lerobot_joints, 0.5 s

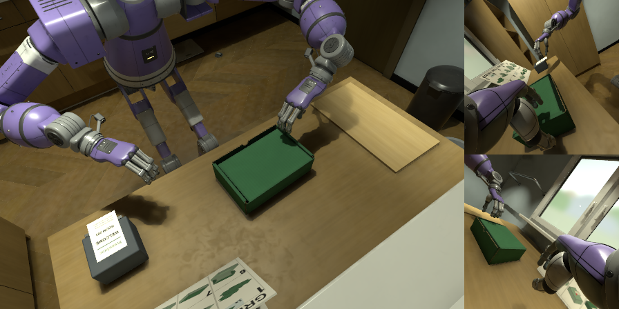R joints 10 66 5 135 51 -28 12, 452 -207 147, 43 27 -86, 73 46 50, 28, tips 15 26 125, 21 69 125, 4 69 125, -12 69 122. L joints 107 60 -90 83 133 -61 -78, 522 223 114, 1 -20 -98, -12 97 -20, 67, tips 15 -6 124, 21 -88 125, 4 -88 125, -12 -88 122. Torso joints 380. Base. Camera 927 -207 722, -54 28 -79, 57 82 -9
{"right_j1.pos": 9.8, "right_j2.pos": 65.9, "right_j3.pos": 4.9, "right_j4.pos": 134.6, "right_j5.pos": 50.9, "right_j6.pos": -27.6, "right_j7.pos": 12.5, "right_grip.pos": 29, "right_thumb_x.pos": 15.1, "right_thumb_y.pos": 25.6, "right_thumb_z.pos": 124.7, "right_index_x.pos": 21.0, "right_index_y.pos": 68.7, "right_index_z.pos": 125.3, "right_middle_x.pos": 3.9, "right_middle_y.pos": 68.5, "right_middle_z.pos": 125.0, "right_ring_x.pos": -12.5, "right_ring_y.pos": 69.1, "right_ring_z.pos": 121.7, "left_j1.pos": 107.5, "left_j2.pos": 60.2, "left_j3.pos": -89.7, "left_j4.pos": 82.8, "left_j5.pos": 133.4, "left_j6.pos": -60.7, "left_j7.pos": -77.6, "left_grip.pos": 70, "left_thumb_x.pos": 15.0, "left_thumb_y.pos": -5.6, "left_thumb_z.pos": 124.2, "left_index_x.pos": 20.6, "left_index_y.pos": -88.1, "left_index_z.pos": 125.1, "left_middle_x.pos": 4.2, "left_middle_y.pos": -88.0, "left_middle_z.pos": 125.0, "left_ring_x.pos": -12.3, "left_ring_y.pos": -88.5, "left_ring_z.pos": 121.6, "t1.pos": 380.1, "forward.pos": 0.0, "left.pos": 0.0, "turn_left.pos": 0.0}

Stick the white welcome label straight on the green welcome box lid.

{"right_j1.pos": 13.2, "right_j2.pos": 52.4, "right_j3.pos": 12.3, "right_j4.pos": 135.1, "right_j5.pos": 33.7, "right_j6.pos": -46.1, "right_j7.pos": 25.5, "right_grip.pos": 29, "right_thumb_x.pos": 15.2, "right_thumb_y.pos": 25.4, "right_thumb_z.pos": 124.7, "right_index_x.pos": 21.2, "right_index_y.pos": 68.9, "right_index_z.pos": 125.1, "right_middle_x.pos": 3.9, "right_middle_y.pos": 68.3, "right_middle_z.pos": 125.1, "right_ring_x.pos": -12.5, "right_ring_y.pos": 69.1, "right_ring_z.pos": 121.7, "left_j1.pos": 91.4, "left_j2.pos": 58.7, "left_j3.pos": -78.1, "left_j4.pos": 68.2, "left_j5.pos": 150.6, "left_j6.pos": -71.0, "left_j7.pos": -100.9, "left_grip.pos": 70, "left_thumb_x.pos": 14.7, "left_thumb_y.pos": -5.8, "left_thumb_z.pos": 123.8, "left_index_x.pos": 20.5, "left_index_y.pos": -88.1, "left_index_z.pos": 125.0, "left_middle_x.pos": 4.3, "left_middle_y.pos": -88.0, "left_middle_z.pos": 124.9, "left_ring_x.pos": -12.3, "left_ring_y.pos": -89.1, "left_ring_z.pos": 121.6, "t1.pos": 380.4, "forward.pos": 0.0, "left.pos": -0.1, "turn_left.pos": 0.0}
